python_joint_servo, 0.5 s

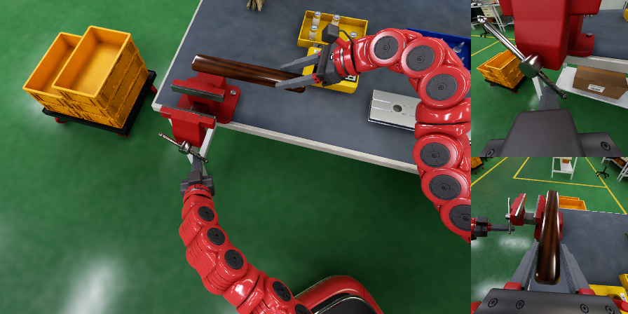R joints 45 17 -29 17 5 -32 133, 765 -101 179, 56 56 -61, 71 -71 0, 42. L joints 31 7 -17 20 14 -20 -53, 765 163 -12, 83 -29 -47, -33 -94 0, 0. Torso joints 618. Camera 417 186 749, 36 -15 -92, -48 -88 -5
right.servo_j([0.782, 0.297, -0.514, 0.301, 0.083, -0.565, 2.319])
right.gripper.move(0.042)
left.servo_j([0.541, 0.123, -0.299, 0.348, 0.241, -0.344, -0.924])
left.gripper.move(0.000)
torso.move(0.618)

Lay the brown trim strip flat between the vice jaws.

right.servo_j([0.578, 0.321, -0.507, 0.252, 0.006, -0.473, 2.481])
right.gripper.move(0.032)
left.servo_j([0.538, 0.122, -0.299, 0.348, 0.241, -0.342, -0.926])
